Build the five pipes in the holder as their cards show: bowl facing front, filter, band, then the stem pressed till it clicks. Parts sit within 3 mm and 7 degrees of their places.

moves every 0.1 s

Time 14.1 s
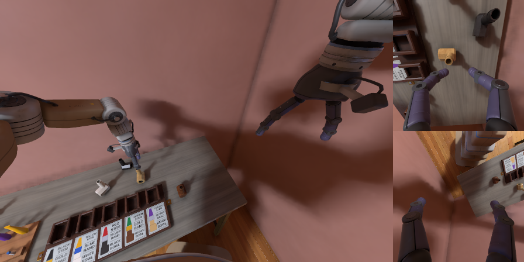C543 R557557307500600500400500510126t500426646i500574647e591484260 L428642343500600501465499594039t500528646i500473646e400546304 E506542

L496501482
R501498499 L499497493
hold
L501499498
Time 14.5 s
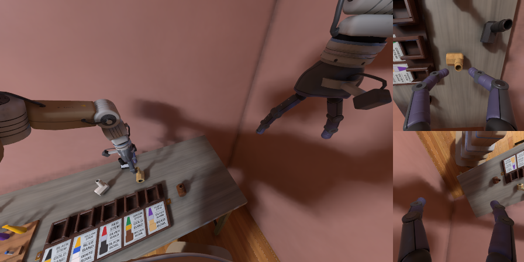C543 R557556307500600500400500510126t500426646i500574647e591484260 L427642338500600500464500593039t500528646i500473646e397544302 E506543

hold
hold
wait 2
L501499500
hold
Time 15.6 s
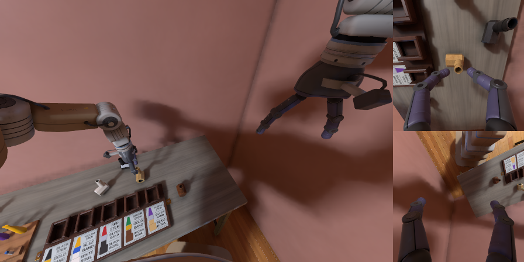C543 R557556307500600500400500510126t500426646i500574647e591484260 L427645338500600500464500593032t500524646i500476646e398546303 E506543

L500518499t500495500i500505500
L500513498t500495500
L500507498t500495500i500505500
L501502499501499500500t500495500i500505500
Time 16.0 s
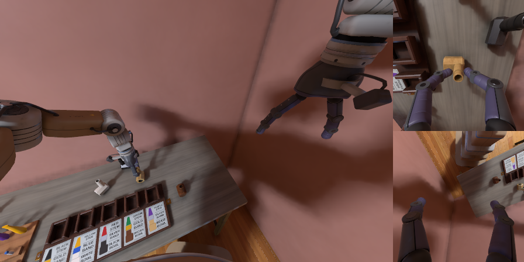C543 R557556307500600500400500510126t500426646i500574647e591484260 L427651338500600499464500593022t500519646i500480646e399550303 E506543

Lt500495500i500505500
Lt500498499i500504499
L500498498500499500500t500492497i500513495
L500497498t500486493i500521490
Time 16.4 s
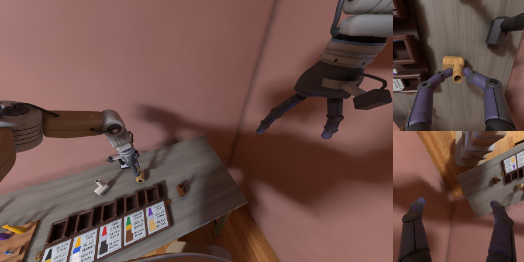C543 R557556307500600500400500510126t500426646i500574647e591484260 L427652338500600500462500593017t500516646i500483647e399550303 E506543

L501495499t500484493i500523489
L501492499t500484493i500523490
L502490497
L507482491
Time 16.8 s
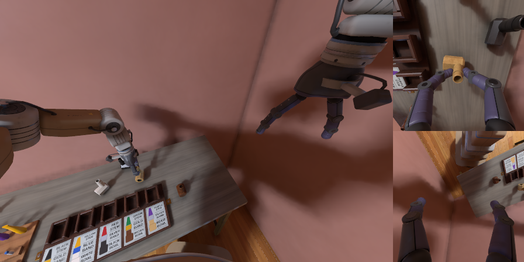C543 R557556307500600500400500510126t500426646i500574647e591484260 L427649338500600500462500593015t500515645i500484646e398549303 E506543

L514474484500499500500
L524473474500498500500
L532476466500497500500
L535485462499497500500
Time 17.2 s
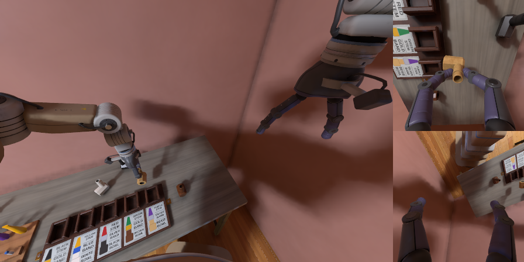C543 R557556307500600500400500510126t500426646i500574647e591484260 L437639328500600501460499591015t500515645i500484646e397544302 E506543

L534495463499498500500
L527500471499498500500e516502508
L516502482e512502505
L507501490e506501503
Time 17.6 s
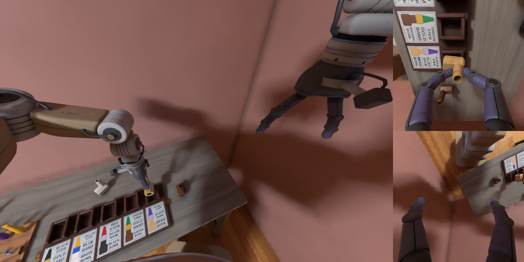C543 R557556307500600500400500509126t500426646i500574647e590483260 L447638317500600501457499590015t500515645i500484646e402544305 E506543

hold
hold
hold
L501503499499494499500
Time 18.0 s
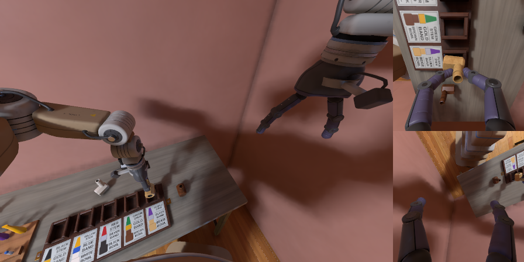C543 R557556307500600500400500510126t500426646i500574647e590484260 L448639315500600500457500590015t500515645i500484646e403544305 E506543

L501507499499490499500
L500508499499492499500
L500508499
L500510499
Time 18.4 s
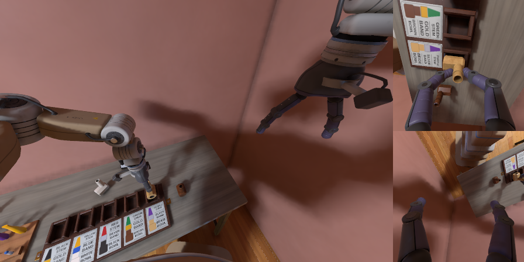C543 R557556307500600500400500510126t500426646i500574647e590484260 L448643315501600498448502585015t500515645i500484646e402547305 E506543

L500512499
L501511499
L500509498
L500504499501500500500
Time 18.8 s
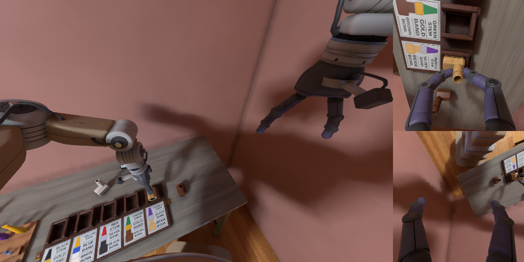C543 R557556307500600500400500510126t500426646i500574647e590484260 L449647315501600498448502585015t500515645i500484646e403551305 E506543

hold
hold
hold
L500499499500501500500t500492497i500512496
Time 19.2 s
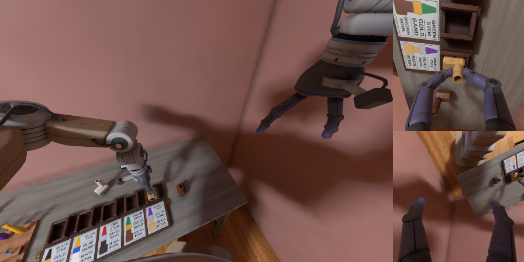C543 R557556307500600500400500510126t500426646i500574647e590484260 L448648315501600499448502585015t500515645i500484646e403551305 E506543

Lt500501500i500501500
Lt500502500i500498500
L501499499500501500500t500504500i500496500
L501498499t500510500i500490500
